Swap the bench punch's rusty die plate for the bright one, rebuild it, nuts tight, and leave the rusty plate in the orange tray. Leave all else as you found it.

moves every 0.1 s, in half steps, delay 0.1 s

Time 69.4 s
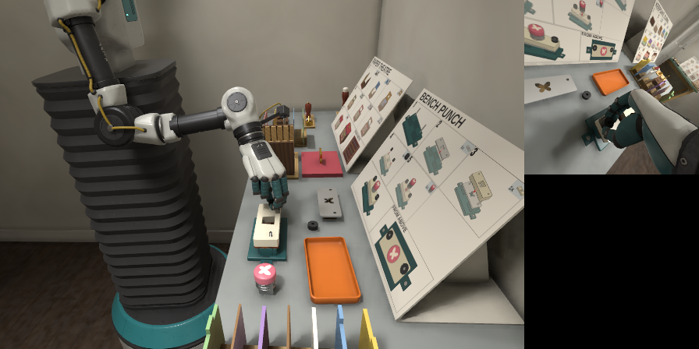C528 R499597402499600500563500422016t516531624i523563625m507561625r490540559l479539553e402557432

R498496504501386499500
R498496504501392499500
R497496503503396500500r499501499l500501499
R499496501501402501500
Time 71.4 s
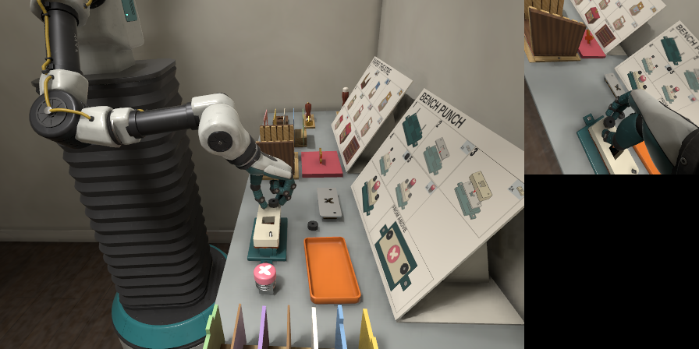C528 R498596402499600501596500529026t515527624i523567625m506567625r490540559l478541554e397545406

R501496504499602499500r500500502
R501498504499608499500r500500502l500500502
R503496503497614500500r500500502
R503498503497618500500r500500502
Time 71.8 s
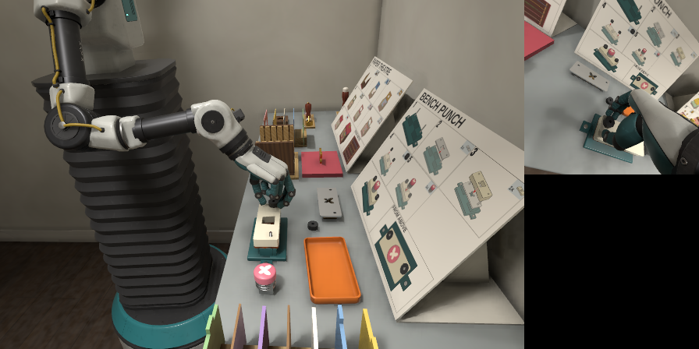C528 R498596402500600502592501460026t515527624i523567625m506567625r490540561l478541556e398555424

R503496503496618501500r500500502l500500502
R503498503497618503500r500500502
R504496504499620501500r500500502
R503496503499620501500r500500502l501499502
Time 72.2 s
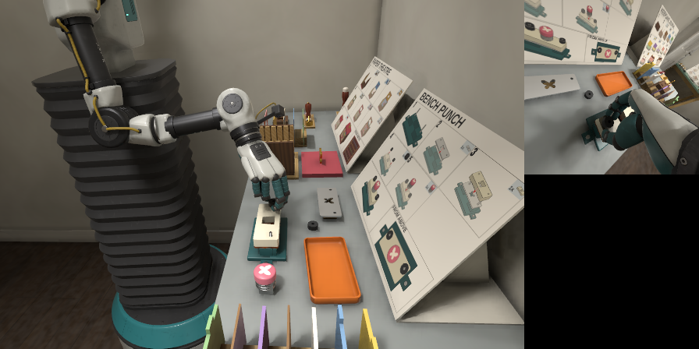C528 R499597402500600501535501406026t515527624i523567625m506567625r490540564l478540558e413557441

R503494503499620501500t500504500i500495500m500495500
R501494501497618503500l501499501
R500494503497596503500t500504500i500495500m500495500
R500494503499552501500t500504500i500501500m500496500
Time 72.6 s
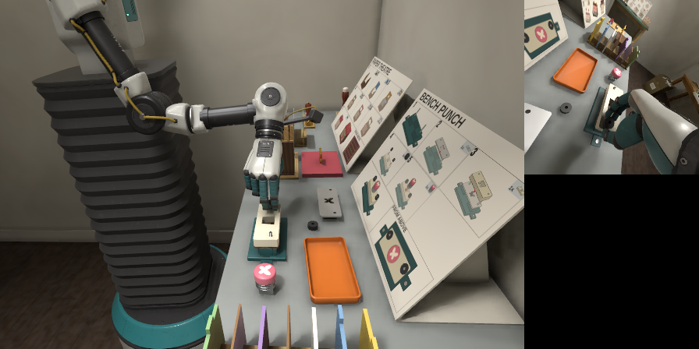C528 R499597402501600500457501410020t514529624i524564625m506563625r490540566l479539560e433550445

Rt501503499i500498499m500498499
Rt502509498i499495499m500495498r500501498l500500498
Rt502510497i499494498r500500497
R499496501500494500500i499495499m499495498l501500497
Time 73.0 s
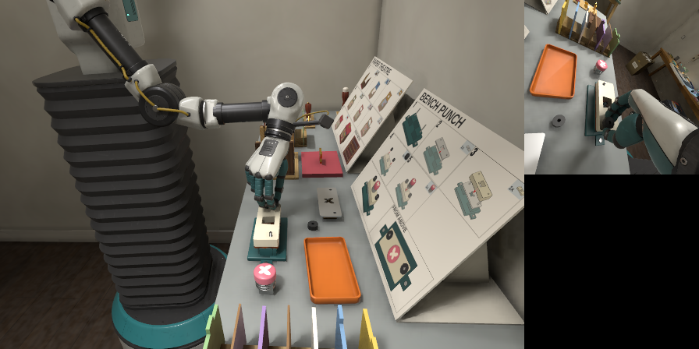C528 R499597402500600500445500416018t514530624i524563625m507563625r490540565l479539559e435548445

R499496501500456500500t502511497i499494498m499494497r500500497
R497496503500412500500r500500497l501501498
R497496503500386500500m500494498l500500498
R497494503499380499500r500500497l500500498
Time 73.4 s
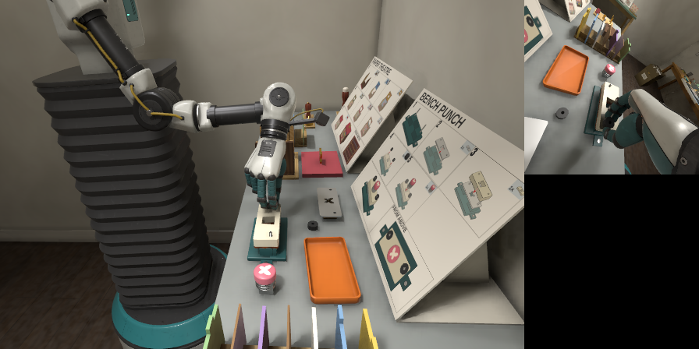C528 R499597402500600501480501402016t515531624i523563625m506562625r490540561l479540556e423555444

R499496501499380499500t500511497i499493498l500500498
R499496501500380500500r500501497l500501498
R499496501500380500500t500512497i499492498m500494498l500501498
R499496501501382499500t500514496i499491498m500494497l500501498
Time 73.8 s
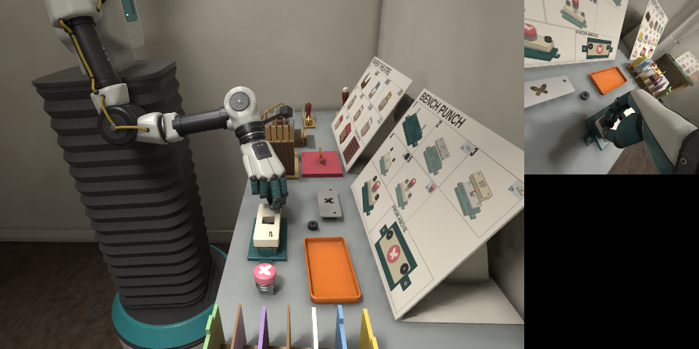C528 R499596402499600500558500419016t516531624i523563625m506562625r491540558l479540553e404557434

R499496501501384499500m500493497r499501499
R499496501501388499500l500501499
R498496504501396499500r499501499l500501499
R498496504503402500500
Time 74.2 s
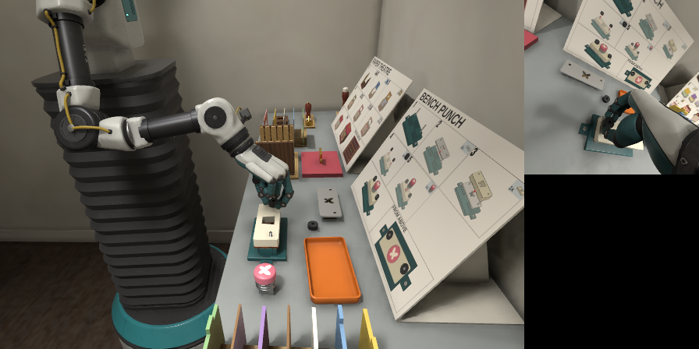C528 R499596402500600499597500475016t515532624i524563626m506562625r490541557l478541552e396552418

R499496501503404500500
R499496501501404501500r500502499
R499496501501404501500
R499496501501402501500t501512496i499492497m500494497
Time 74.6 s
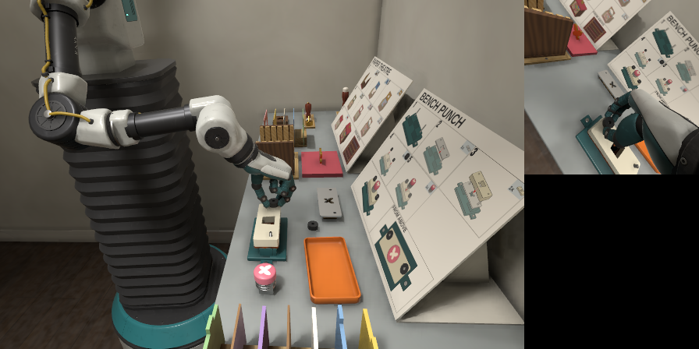C528 R499596402500600499588500547016t514532624i524563626m506562625r490543556l478542551e402542403

R499496501501398501500t501510497i499494498m500495498
R497496503503412500500t500505499i500497499m500497499
R497494503503442500500t500501500i500500501m500499500
R497494503500478500500t500498500i500502500m500502500
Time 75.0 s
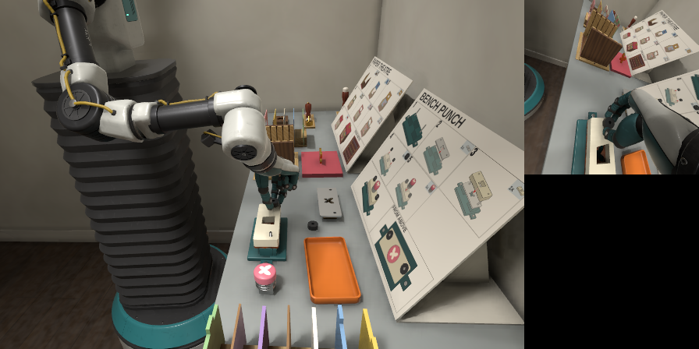C528 R499596402500600501544499590017t514531624i524563625m506562625r490543556l478542551e418539405

R497496503500508500500t500497500i500504500m500504500
R496496501499540501500t500497500i500505500m500505500
R497498500499572501500i500504500
R497498503499594499500r500498502l500499501
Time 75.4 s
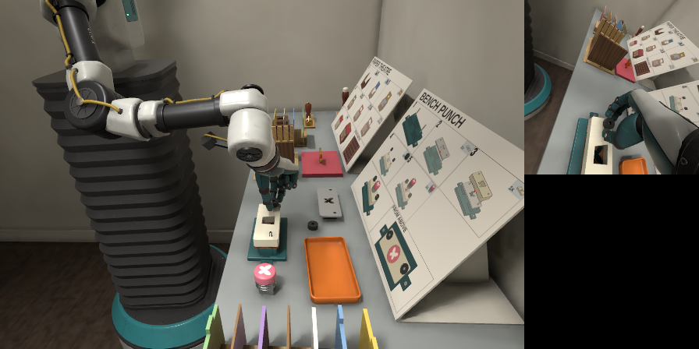C528 R499596402499600500554500584025t514527624i524567626m506566625r490543556l478542551e411540403

R497496503499600499500r500499503l501498505
R498494504500598497500t501499500r500498506l500498504
R501496504499596499500i500499500r500499504
R501498504499598499500l501498503
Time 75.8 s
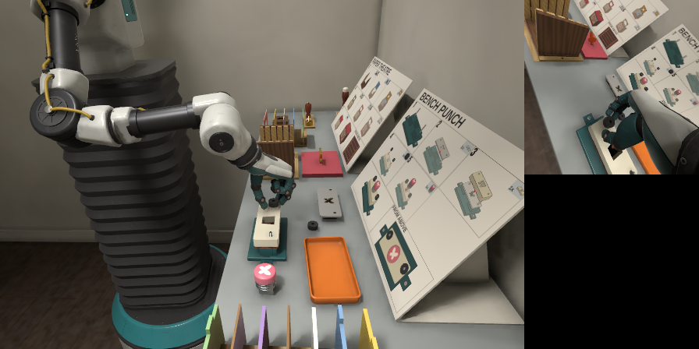C528 R498596402500600501594500533027t515526624i524568626m506567625r490541560l478540555e397544405

R503498506499600499500r500500502
R501498504499606499500l501499503
R501498504499612501500r500500502
R503496503499616501500r500500502
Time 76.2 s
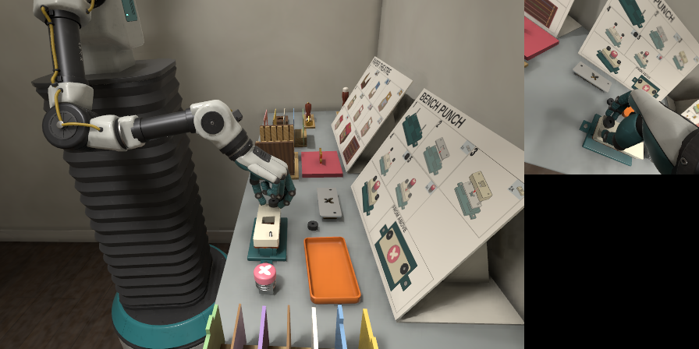C528 R498596402500600501594500465027t515526624i524567626m506567625r490541563l479538558e397554423

R503496503499618501500r500500502l500500501
R503498503496618501500r500500502
R503498503497618503500l500501501
R503496503497620503500
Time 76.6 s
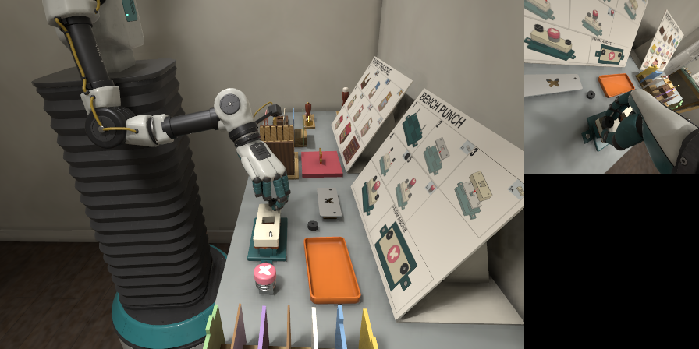C528 R499596402500600501541501409027t515526624i524567626m506567625r490541565l479538559e412557440

R501496501499620501500t500505500i500494500m500495500
R503496503499620501500
R500494503499606501500t500505500i500494500m500495500
R500492503498564504500t500501500i500498500m500499500
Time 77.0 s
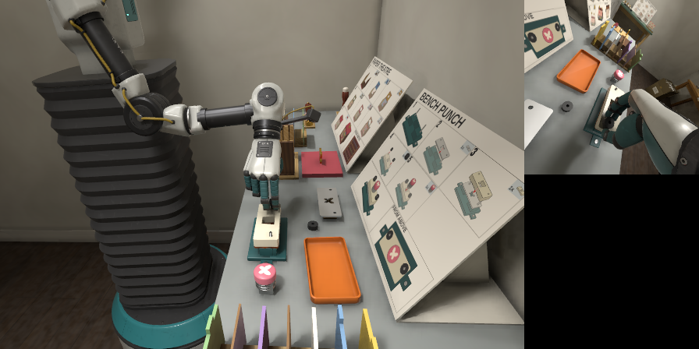C528 R499597402501600501462501407019t515529625i524563626m506564626r490541566l478539559e432550445

R497494503500526503500t501506498i499496498m500496498l500500499
Rt502512496i499494497m500494497r500500497l501500497
Rt502515495i499493497m500492496
R497494503500498500500t501511497i499494499m500494498r500500497
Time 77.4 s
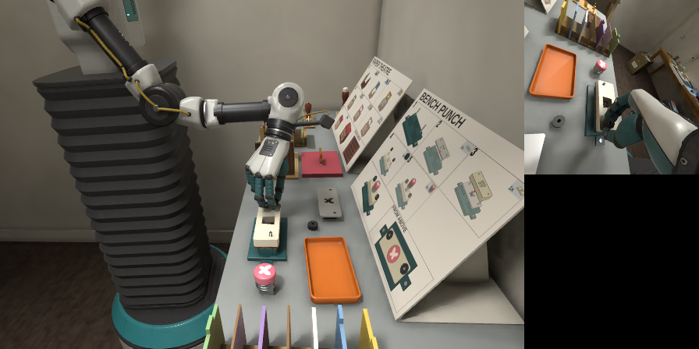C528 R499596402500600500445500417017t515531624i524562625m507563625r490541564l479539558e435548445

R497494503500466500500t501512497i499494499m499494498r500500497l501500498
R497496503500422500500t501513496i498493498m499493497l500500498
R497496503500390500500t500510497i499494498m499494498r500500497l500500498
R497496503499382499500m500495498r500500497l500500498
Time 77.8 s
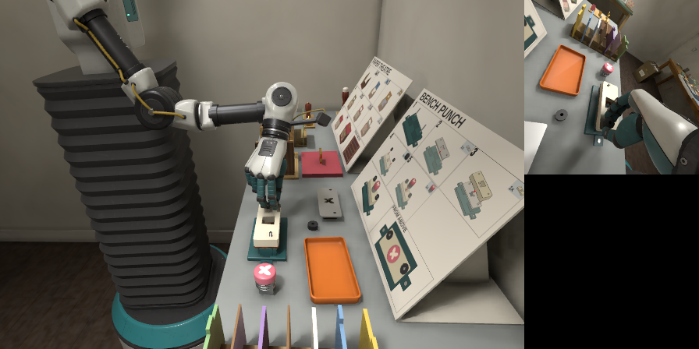C528 R499596402500600501474501403016t516531624i524562626m506562625r490541561l479539555e424554445

R496496501499380499500t500511497i499492498m500494498l500501498
R496496501499378499500t500513496m500493497r500501497l500501498
R499496501500378500500i498492497l500501498
R499496501501378499500
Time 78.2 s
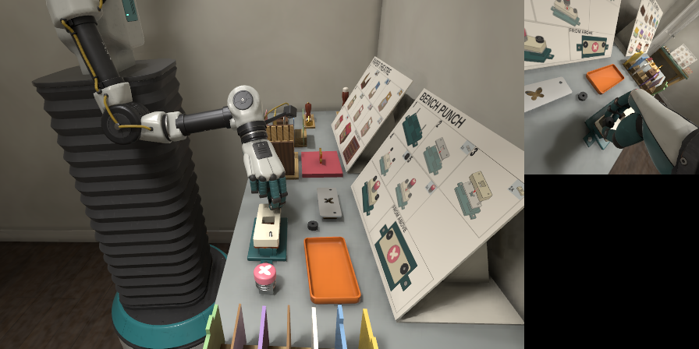C528 R499596402499600500553500415016t516531624i524563626m506562625r490541558l479540553e405558435

R499494501501382499500t499513496r500501499l500501499
R496494501501386499500
R499494501501392499500
R499494501501398499500r499501499
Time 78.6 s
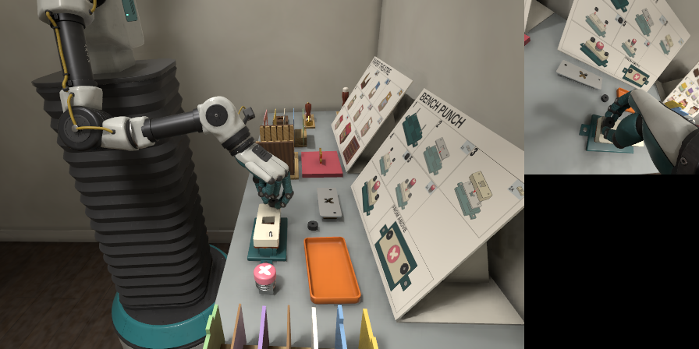C528 R499596402499600500598501478016t516532624i523563625m506563625r490542557l478541551e396551415

R499494501501402499500
R499494501501404499500
R500494500503404500500
R500494500503402500500
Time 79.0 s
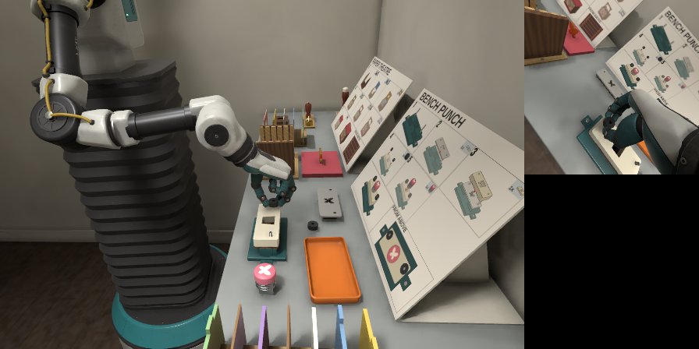C528 R499596402500600499590501543016t515532624i523562625m506563625r490543556l478541551e401542403

R500494500503400500500
R499494501501404499500t500508498i500495499m500495498
R500494503501432499500t500502500i500499500m500499500
R500494503501466501500t500498500i500502500m500502500
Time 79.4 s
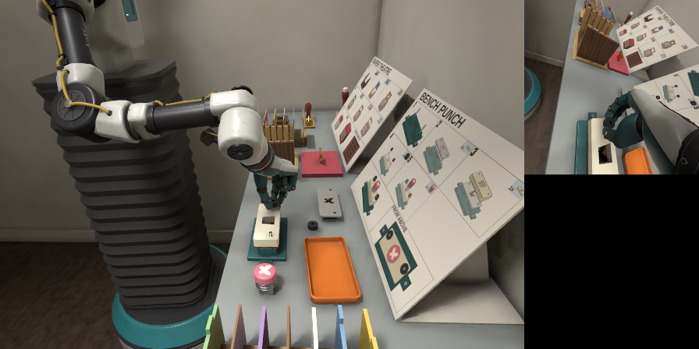C528 R499596401501600500546500589017t515531624i524562625m506563625r490543556l478541551e417539404

R497494503501500501500t500497500i499504500m500504500
R497496503500530500500
R497496500497564500500i500502500
R499498501499590501500t500499500m500501500r500499502l500499502
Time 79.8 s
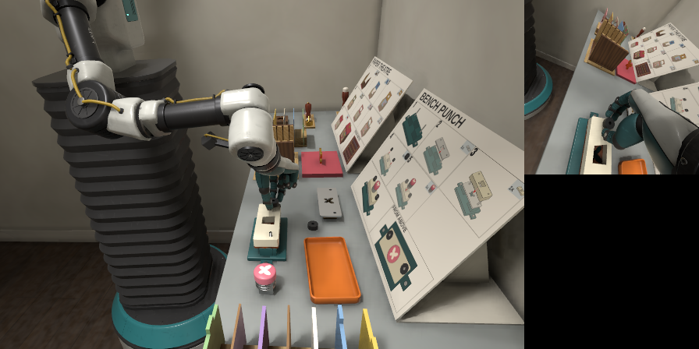C528 R499596402500600500551500586024t515528624i523566625m506566625r490543556l478541551e412540403

R497496503500598500500t500499500i501501500m500501500r500499504l501497503
R498496504500596497500l501498505
R500496506500596497500t500499500
R500498506499598499500r500500502l500500503
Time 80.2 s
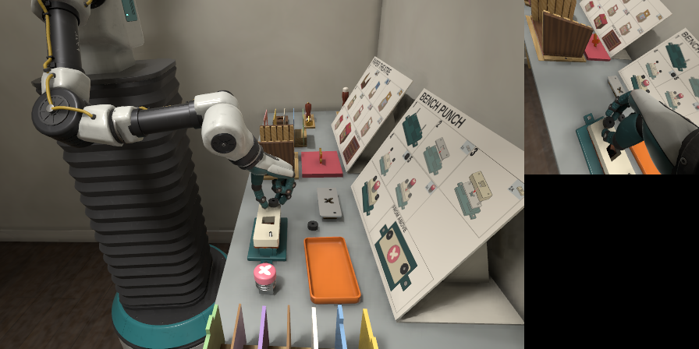C528 R498596402500600500592500538025t515527624i524567625m506567625r490542560l479539555e398544405

R501498504500600500500t500499500r500500502l500501503
R501498504499606499500
R500498503497610500500r500500502l501500502
R501498504499614501500r500500502
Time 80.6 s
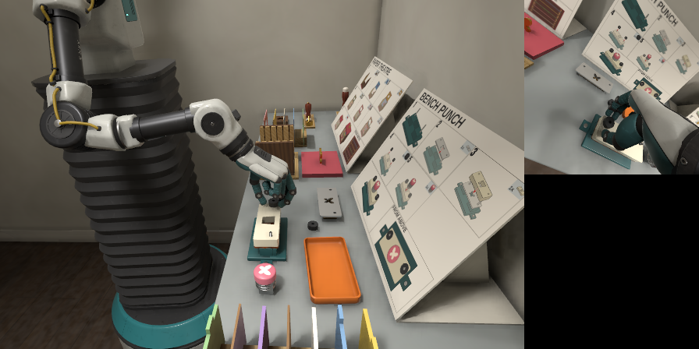C528 R498596402500600501596500470026t515526624i524567625m506567625r490542562l478540558e396554421

R503498503499616501500r500500502
R503498503499620501500r500500502l500500501
R503498503497620503500
R503496503497620503500r500499501
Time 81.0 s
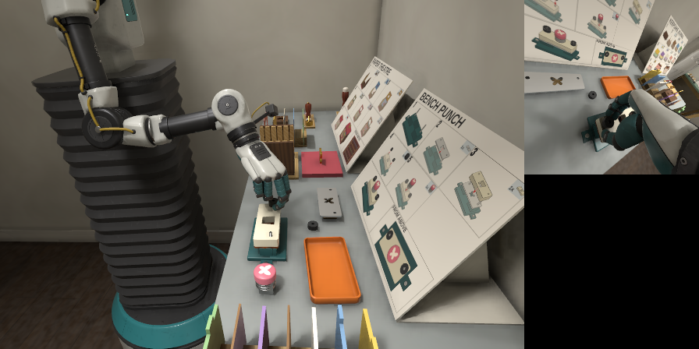C528 R499596402501600501546501411026t515526624i524567625m506567625r490542564l479539559e410557440

R503496503497618503500t500504500i500495500m500495500r500499501
R500496503499618501500
R500496503499614501500t500504500i500495500m500495500
R500494503500580503500t500504500i499500500m500496500
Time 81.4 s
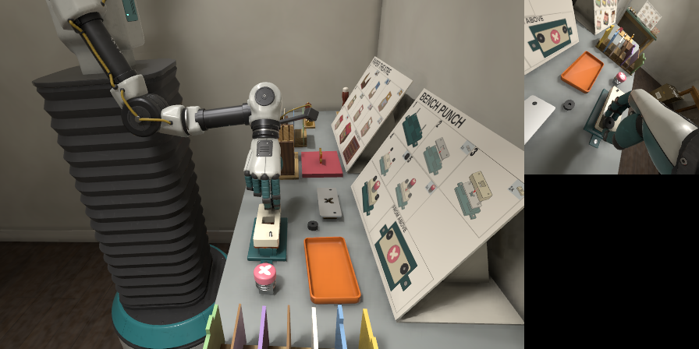C528 R499596402501600501468501405020t515529624i524564626m506563625r490541566l478539560e431551445

R500494503500536503500t501502499i499498499m500499499
Rt501508498i499495499m500495498r500500498l501500498
Rt502513496i499492498m500492496r500500497
Rt501514496l501500497
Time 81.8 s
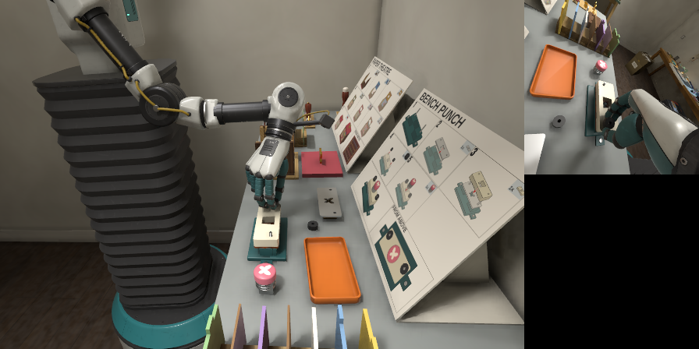C528 R499596402500600500445500416017t515531624i524562625m506563625r490541565l479539559e435548445

R497496503500480500500t501509497i499495498m500493497r500500497l501500497
R497496503500436500500t500511497i499494498r500500497
R496496504500400500500t500509498i499495499l501500498
R496496504500382500500r500500497l500500498
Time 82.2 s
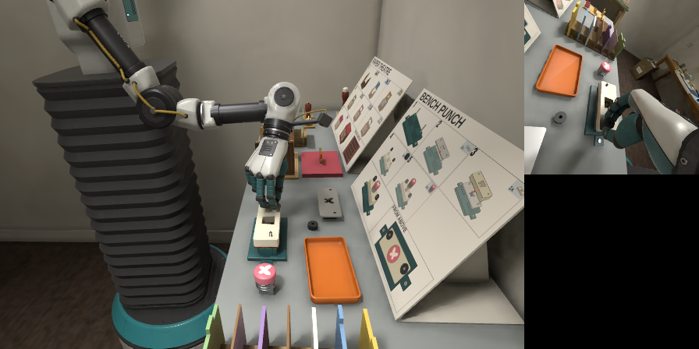C528 R499596402500600501469500405016t516531624i523562625m506563625r490540561l479539556e426553445

R496496501499380499500t499510497i499493498l500500498
R496496501500380497500t499512496i499492497m499492497r500501497l500500498
R496496501501380499500t499513496i499491497l500501498
R499496501500380500500r500501498
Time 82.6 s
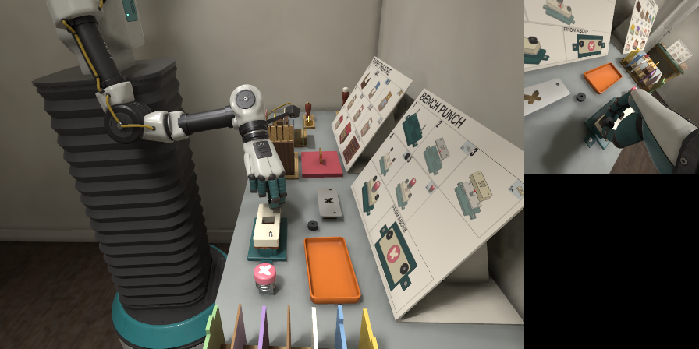C528 R499596402500600500548500412016t517532624i524562625m506563625r490541558l479539553e406558436

R499496501500382500500r500501499
R496496501501386499500m500492497r500501499l500501499
R497496500501390499500
R497496500501396499500
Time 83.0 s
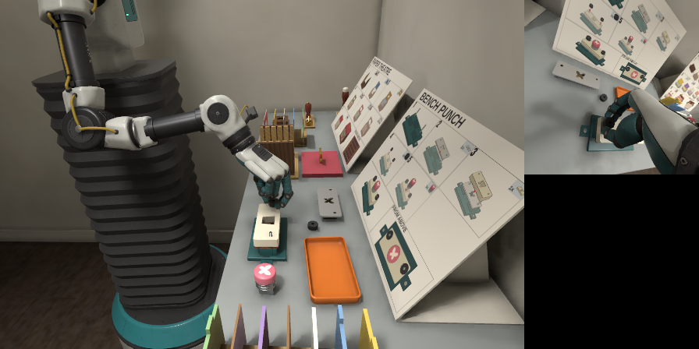C528 R499596402499600500596501472016t516532624i524562625m506563625r490542557l478541552e396551417

R499496501501402499500t499513496r499501499l500501499
R499496501503404500500
R497496500503404500500
R499496499503402500500
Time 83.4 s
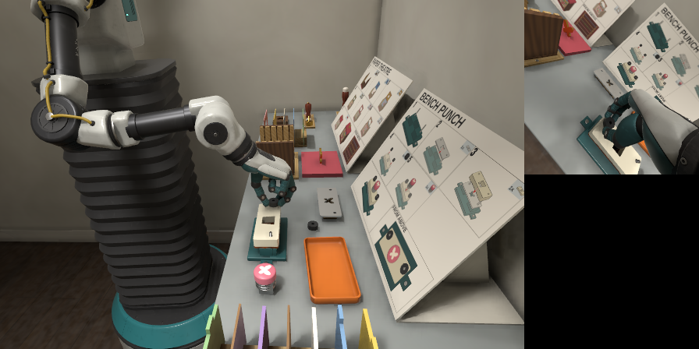C528 R499596402500600499592500538016t515532624i524561625m506563625r490543556l478542551e400543403

R500496500501400501500
R500496500501402501500t500510497i499494498m500493497
R499494501503422500500t500504499i500498499m500497499
R499494501503452500500t500499500i500501500m500501500
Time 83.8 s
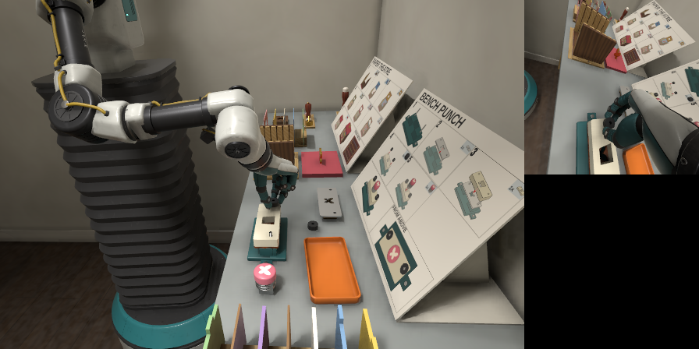C528 R499596402500600500550500587016t515531624i524561625m506563625r489543556l478542551e416539404

R499496501501490501500t500498500i500503500m500503500
R499496501500520500500t500497500i500504500m500505500
R496496501499556501500m500504500
R496496501499584501500t499498500
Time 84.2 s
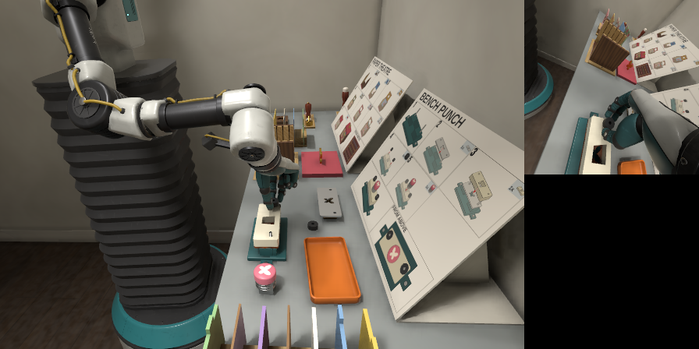C528 R499596402500600500547500588023t515528624i524565625m506566625r489543556l478542551e413540403

R497496503500596500500i500502500r500499504l501498503
R498496504500596497500l500499503
R500496506501596499500
R500498506500598500500t500499500r501497504l501499505
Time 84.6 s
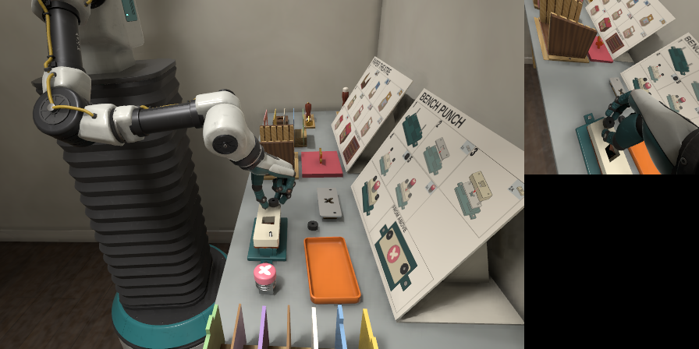C528 R498596402500600500590500543026t515527624i524567625m506568625r490542559l478541553e398543404

R501498504499598499500r501498504
R501498504497602500500l501500503
R500498503499608501500r500500502l500500502
R503496503499614501500r500500502
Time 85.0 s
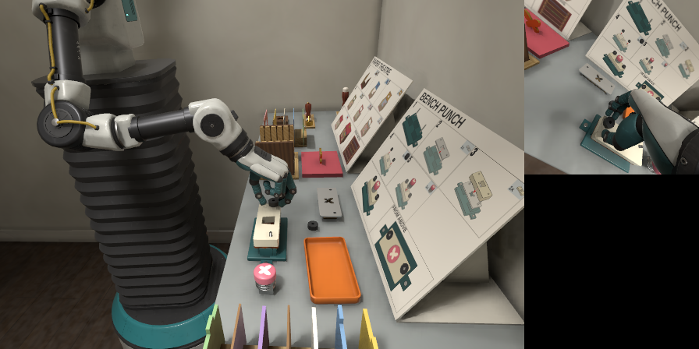C528 R498596402500600501597500477027t515526624i524567625m506568625r491540563l479540558e396553420

R501498501497618500500
R503498503497618500500r500500502l500499501
R503498503499620501500r499501501
R503498503499620501500
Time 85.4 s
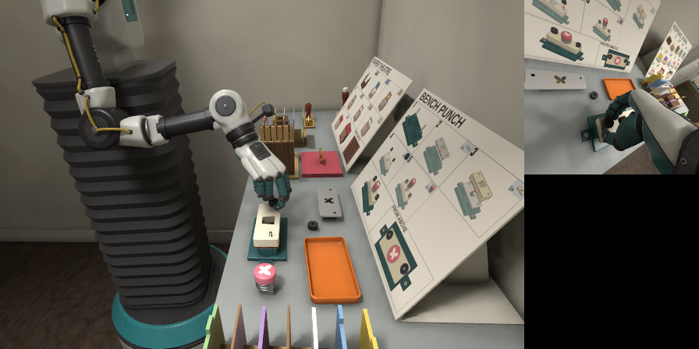C528 R499596402501600501552500414027t515526624i524567625m506568625r491539565l478539559e409558439

R503498503497620503500m501499500
R500498503498620504500t500504500i500496500m501495500
R500496503500620503500
R500494503500592503500t500504500i500496500m500495500
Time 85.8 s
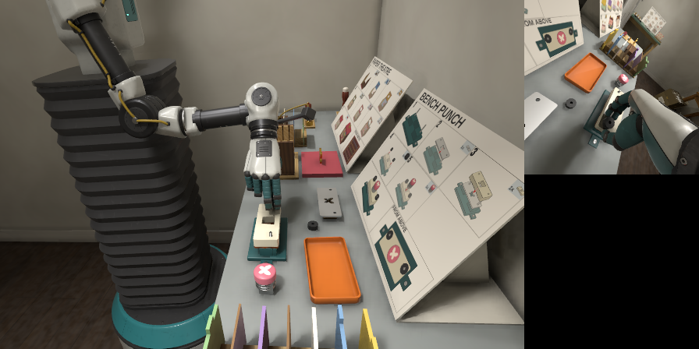C528 R499596402501600501473501404023t515528624i524566625m507565625r490540566l478539559e429552445

R500494503499548501500t500504500i500496500m500499500
R497494503
Rt501503499i499499499m499496498
Rt501508497i499497498m499493497r500500498l501501498
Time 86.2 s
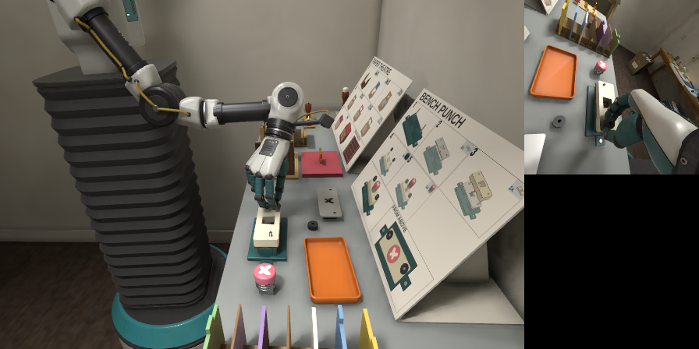C528 R499596402501600500445500416018t515530625i524562626m507565626r490540566l478539559e435549445

Rt501510497r500500497
Rt500511497i499495499m500494498l501501497
R497496503500472500500t500509497r500500497
R497496503500428500500t500508498m500495498r500500497l501500498
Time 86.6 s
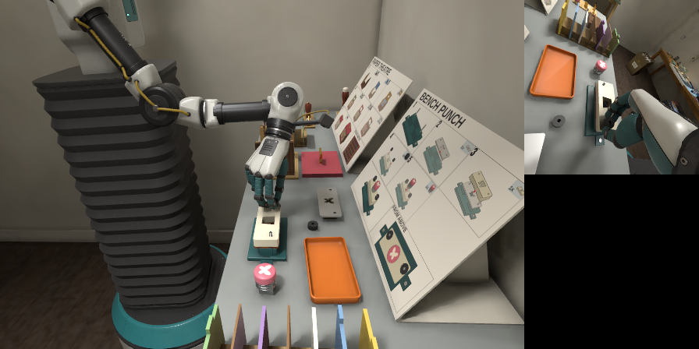C528 R499596402500600500450500413016t516532624i524563625m506563625r490540563l479540556e434549445

R497496503500394500500l500500498
R497496503500382500500t499509498m500494498r500500497l500500498
R496496501500380500500t499511497i499494498m500493498l500500498
R496496501501380499500t499513496i499493498m500493497r500501497l500501498
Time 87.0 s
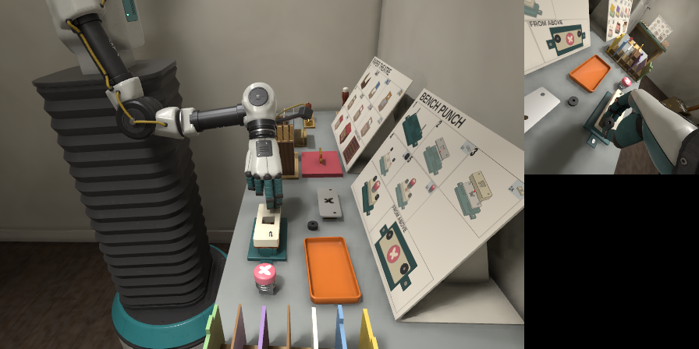C528 R499596402499600500523501403016t516532624i524563625m506563625r490540559l478540554e415557442

R497496500500380497500l500501498
R499496501500380497500t498512496r500501498l500501498
R499496501500382497500r500501498
R499496501501386499500
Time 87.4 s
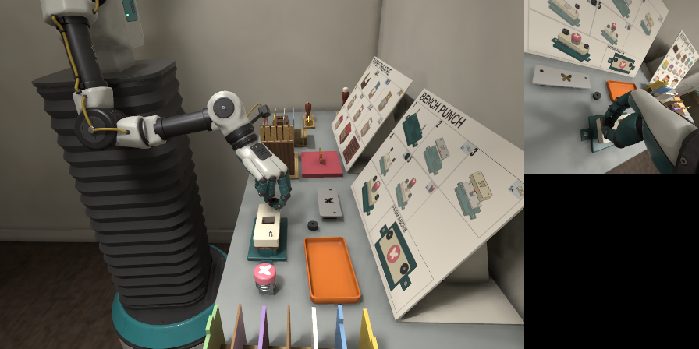C528 R499596402500600500587500450016t515532624i524562625m506563625r490541557l478541552e398555426

R499496501500392500500
R499496501500400500500r500502499l500501499
R499496501503404500500
R499496501503404500500
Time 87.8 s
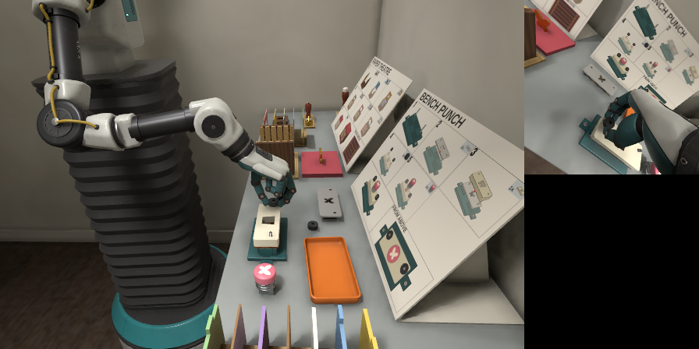C528 R499596402500600499598500518016t514532624i524562625m506563625r490543555l478542551e396546408

R500496500503404500500
R500496500503402500500
R500496500501400501500
R500496500501404501500t501509498i499496499m500495499
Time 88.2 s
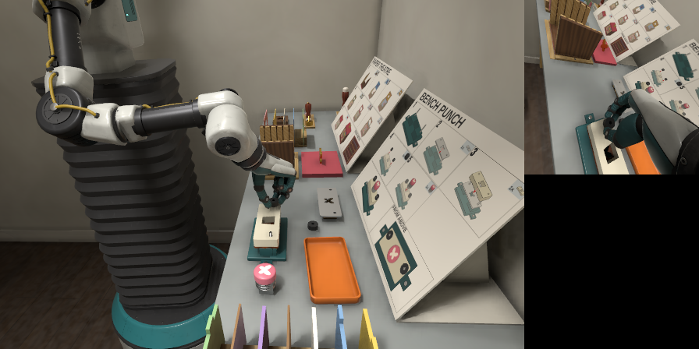C528 R499596402500600500566500575016t514532624i524562625m506563625r490543555l478542550e409540402

R499494501503430500500t500502500i500499500m500498500
R499494501501462499500t500499500i500501500m500501500
R499496501500498500500t499497500i500503500m500504500
R497496503499528501500i500503500
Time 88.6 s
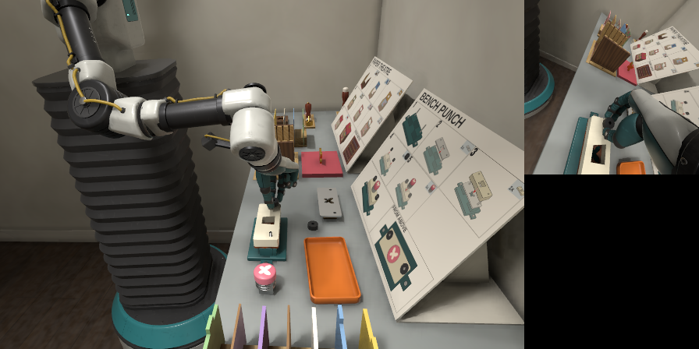C528 R499596402501600501540499592020t514529624i524563625m506565625r490543555l478542550e418539405

R496496501499562501500m500503500
R497498503500586500500t500499500i500502500r500499501l500499501
R497498503500598500500t501498500i500502500r500497503l501497503
R498496504500598500500r500498506
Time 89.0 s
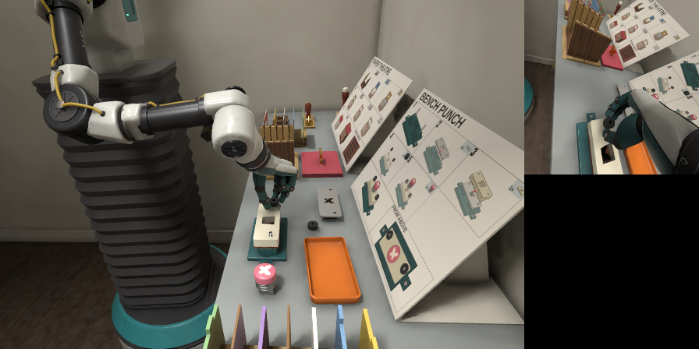C528 R498596401499600500580501560024t514528624i524566625m506567625r490542556l478541552e404541402

R501496504499596499500r500499504l501499505
R501498504499596499500t501499500r500500503l500500503
R501498504499598499500r500500502
R500496503499604499500r500500502l500500502
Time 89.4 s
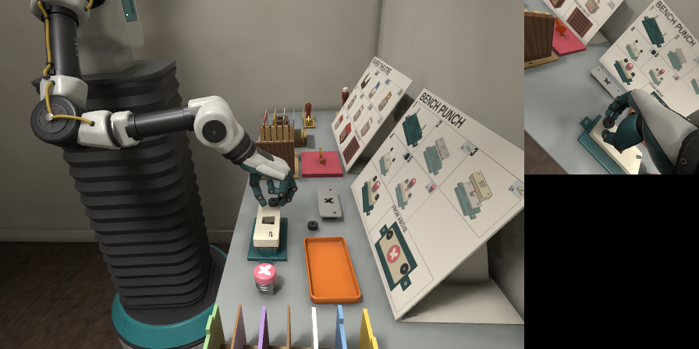C528 R499596402500600501600500499026t515526624i524567625m506567625r490541561l478540556e395548411

R500498503497610500500r500500502
R501498504497614500500r500500502
R501498504499616501500i500501500r500500502l500500502
R503498503499618501500r500500502
